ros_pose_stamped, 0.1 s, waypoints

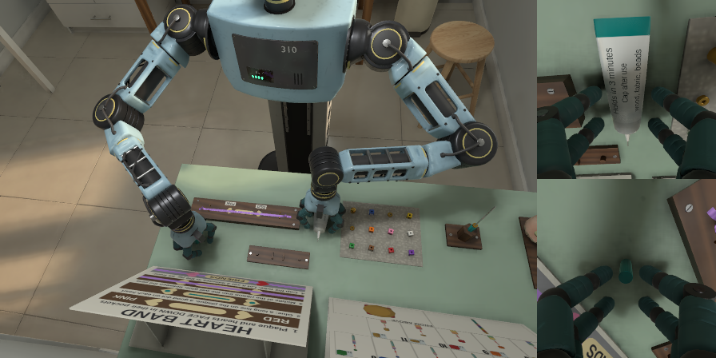R 497 -138 30, 0 0 -100, -92 39 0, 25, tips 19 -21 131, 19 20 131, -19 21 131, -19 -21 131. L 368 159 23, 14 0 -99, -2 100 0, 47, tips 19 32 131, 19 -32 131, -19 -32 131, -19 32 131. Base. Camera 726 203 862, -46 -22 -86, -26 96 -10
right_pose: {position: {x: 0.4970, y: -0.1382, z: 0.0301}, orientation: {x: -0.552, y: 0.834, z: -0.002, w: 0.000}}
right_gripper: {position: 0.0251}
right_thumb: {thumb_x: 0.0186, thumb_y: -0.0210, thumb_z: 0.1310}
right_index: {index_x: 0.0186, index_y: 0.0203, index_z: 0.1311}
right_middle: {middle_x: -0.0186, middle_y: 0.0205, middle_z: 0.1308}
right_ring: {ring_x: -0.0186, ring_y: -0.0209, ring_z: 0.1311}
left_pose: {position: {x: 0.3683, y: 0.1594, z: 0.0226}, orientation: {x: -0.008, y: 0.997, z: 0.001, w: 0.071}}
left_gripper: {position: 0.0475}
left_thumb: {thumb_x: 0.0186, thumb_y: 0.0318, thumb_z: 0.1311}
left_index: {index_x: 0.0186, index_y: -0.0319, index_z: 0.1312}
left_middle: {middle_x: -0.0186, middle_y: -0.0318, middle_z: 0.1309}
left_ring: {ring_x: -0.0186, ring_y: 0.0315, ring_z: 0.1310}
base: {forward: 0.0000, left: 0.0000, turn_left: 0.000}

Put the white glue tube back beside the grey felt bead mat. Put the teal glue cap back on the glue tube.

right_pose: {position: {x: 0.4965, y: -0.1376, z: 0.0272}, orientation: {x: -0.546, y: 0.838, z: -0.002, w: 0.002}}
right_gripper: {position: 0.0227}
right_thumb: {thumb_x: 0.0186, thumb_y: -0.0185, thumb_z: 0.1310}
right_index: {index_x: 0.0186, index_y: 0.0180, index_z: 0.1311}
right_middle: {middle_x: -0.0186, middle_y: 0.0193, middle_z: 0.1308}
right_ring: {ring_x: -0.0186, ring_y: -0.0186, ring_z: 0.1310}
left_pose: {position: {x: 0.3688, y: 0.1601, z: 0.0190}, orientation: {x: -0.003, y: 0.997, z: 0.000, w: 0.073}}
left_gripper: {position: 0.0451}
left_thumb: {thumb_x: 0.0186, thumb_y: 0.0294, thumb_z: 0.1311}
left_index: {index_x: 0.0186, index_y: -0.0295, index_z: 0.1312}
left_middle: {middle_x: -0.0186, middle_y: -0.0294, middle_z: 0.1310}
left_ring: {ring_x: -0.0186, ring_y: 0.0292, ring_z: 0.1310}
base: {forward: 0.0005, left: 0.0000, turn_left: -0.001}
